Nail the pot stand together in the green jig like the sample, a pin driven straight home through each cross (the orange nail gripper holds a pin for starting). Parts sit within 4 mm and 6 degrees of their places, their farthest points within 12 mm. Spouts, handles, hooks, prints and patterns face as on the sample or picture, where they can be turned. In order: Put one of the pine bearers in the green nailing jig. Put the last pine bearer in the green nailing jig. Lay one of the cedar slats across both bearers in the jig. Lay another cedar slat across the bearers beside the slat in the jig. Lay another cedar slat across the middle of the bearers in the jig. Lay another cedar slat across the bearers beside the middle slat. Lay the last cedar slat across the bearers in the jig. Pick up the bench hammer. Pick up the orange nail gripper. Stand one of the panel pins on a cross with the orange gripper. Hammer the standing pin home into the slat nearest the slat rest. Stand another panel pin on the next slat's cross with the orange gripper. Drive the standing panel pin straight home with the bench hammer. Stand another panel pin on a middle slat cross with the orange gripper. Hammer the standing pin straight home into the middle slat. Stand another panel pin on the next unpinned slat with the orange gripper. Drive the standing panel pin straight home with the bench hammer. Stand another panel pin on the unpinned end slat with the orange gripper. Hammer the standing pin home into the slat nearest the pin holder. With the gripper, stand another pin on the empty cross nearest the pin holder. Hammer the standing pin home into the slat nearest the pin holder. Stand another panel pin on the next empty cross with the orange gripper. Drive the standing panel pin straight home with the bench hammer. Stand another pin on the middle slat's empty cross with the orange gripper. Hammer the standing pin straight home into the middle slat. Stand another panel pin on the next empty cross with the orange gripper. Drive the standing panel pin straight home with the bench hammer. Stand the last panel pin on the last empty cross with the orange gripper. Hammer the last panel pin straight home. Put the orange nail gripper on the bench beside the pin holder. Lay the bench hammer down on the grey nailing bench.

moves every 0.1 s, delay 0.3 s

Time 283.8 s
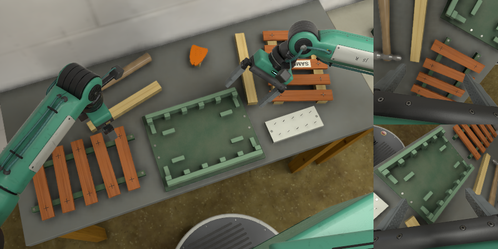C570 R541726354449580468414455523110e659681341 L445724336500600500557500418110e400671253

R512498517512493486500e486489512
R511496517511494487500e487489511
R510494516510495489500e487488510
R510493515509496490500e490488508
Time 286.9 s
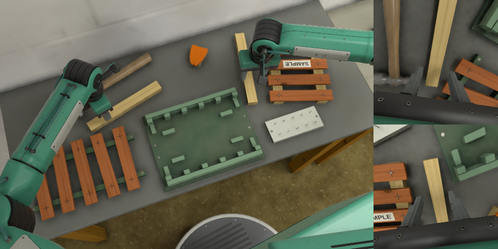C570 R552749380500600500401500489048e640677354 L439749352501600499556499417047e409682264

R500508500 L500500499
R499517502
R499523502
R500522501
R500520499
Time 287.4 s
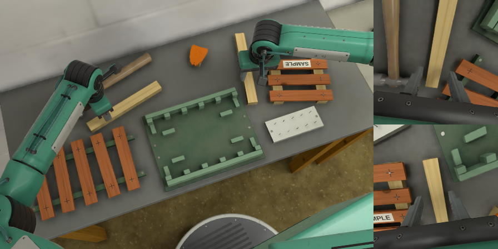C570 R552750380500600500401500489048e640677354 L439749352501600500556500417047e410682264

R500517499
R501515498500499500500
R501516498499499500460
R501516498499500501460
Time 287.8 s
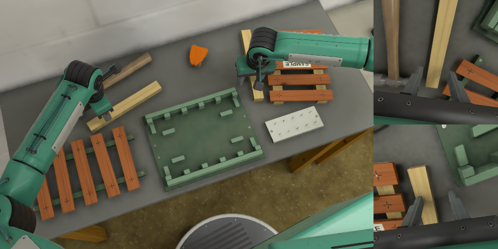C570 R551759381500600500401500489049e638681353 L439749352501600500556500417047e410682264

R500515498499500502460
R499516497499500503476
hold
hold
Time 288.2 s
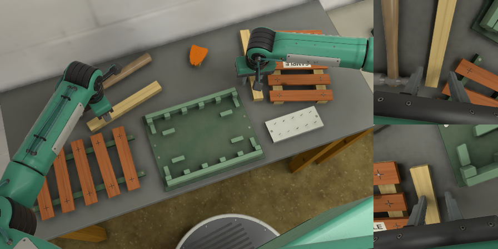C570 R552759382503600501401503488024e637681354 L439749352501600500556500417047e410682264

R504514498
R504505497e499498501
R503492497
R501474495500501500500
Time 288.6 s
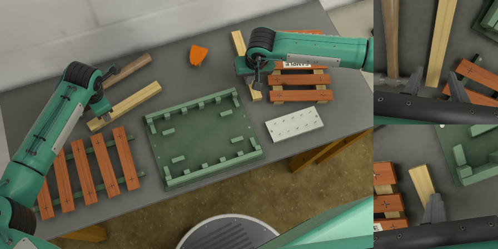C570 R551759381500600500401500488000e637681354 L439749352501600500556500417047e410682264

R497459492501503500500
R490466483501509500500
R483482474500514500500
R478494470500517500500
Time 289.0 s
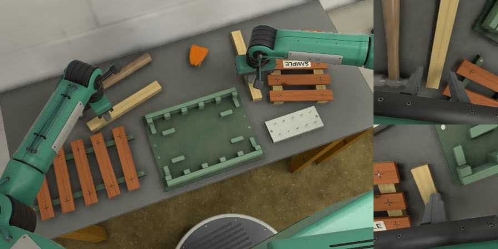C570 R551755381500600499401500489000e638679354 L439749353501600500556499417047e410682264

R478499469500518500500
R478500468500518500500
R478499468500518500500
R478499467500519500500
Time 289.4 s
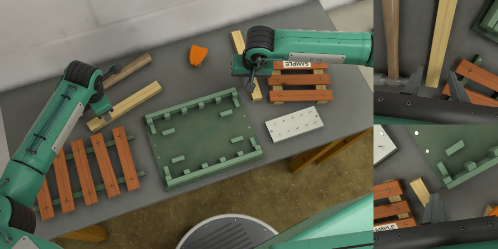C570 R545745372500600500400500507000e636677355 L439749352501600500556500417047e410682264

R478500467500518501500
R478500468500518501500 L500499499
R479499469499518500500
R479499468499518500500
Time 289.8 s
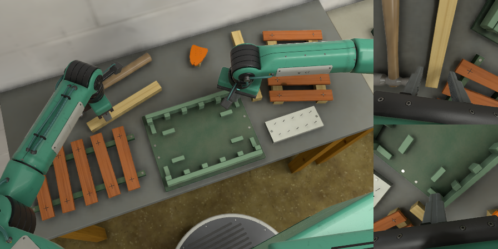C570 R536745359501600500406501533000e628681357 L439749352501600500556500417047e410682264

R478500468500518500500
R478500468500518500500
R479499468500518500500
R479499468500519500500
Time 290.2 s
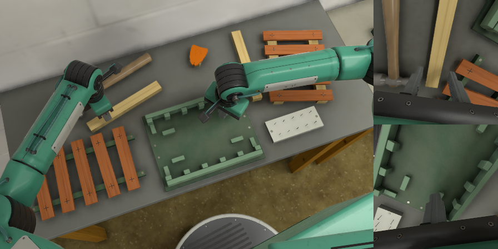C570 R526745345501600500418501557000e619686358 L439749352501600500556500417047e410682264

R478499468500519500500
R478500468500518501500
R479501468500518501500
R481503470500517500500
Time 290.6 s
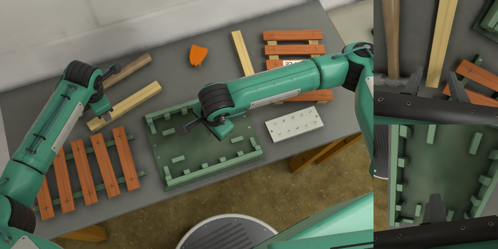C570 R517745332501600500436501577000e606692357 L439749352501600500556500417047e410682264

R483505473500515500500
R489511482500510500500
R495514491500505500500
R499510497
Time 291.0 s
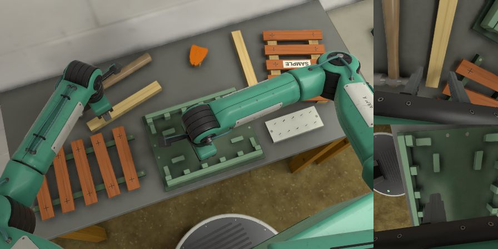C570 R508746319500600500458500591000e593699354 L439749352501600500556500417047e410682264

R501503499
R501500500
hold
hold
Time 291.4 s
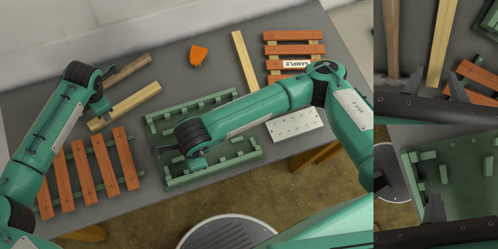C570 R504751314501600500467500595000e589703352 L439749352501600500556500417047e410682264

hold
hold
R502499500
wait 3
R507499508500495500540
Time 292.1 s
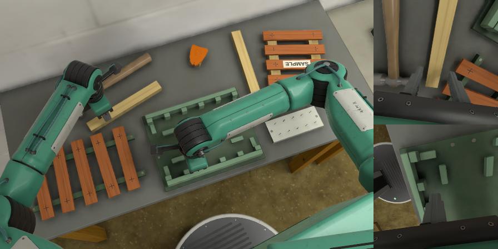C570 R505751314500600500467500594000e589703352 L439749352501600500556500417047e410682264

R514498518500489500540
R520497525500485500540
R522496528500483500527
R523496530500482500500
